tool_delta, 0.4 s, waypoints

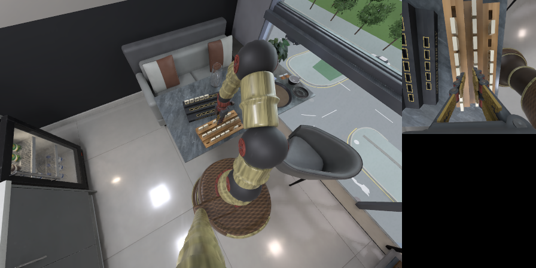R 138 886 541, 0 100 0, 48 1 -88, 19. Base. Camera 1017, 0 90 43, 100 0 0

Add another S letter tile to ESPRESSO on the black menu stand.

R496524523499500499500
